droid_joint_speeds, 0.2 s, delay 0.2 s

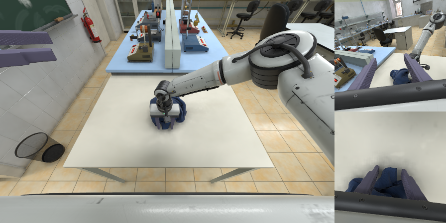R joints 96 -1 -128 77 -72 56 -109, 459 11 817, 0 0 -100, 0 100 0, 61. L joints 142 106 -117 119 -39 53 -50, 422 280 1247, 56 -81 -18, -83 -56 -9, 76. Torso joints 394. Base. Head 0 52. Camera 145 0 1356, 62 0 -79, 0 -100 0

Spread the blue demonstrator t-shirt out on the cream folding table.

[-0.02, -0.01, -0.01, -0.01, 0.00, -0.01, 0.00, 0.52, 0.00, 0.00, 0.00, 0.00, 0.00, 0.00, 0.00, 0.41, 0.000, 0.000, 0.000, 0.00, 0.00, 0.00]
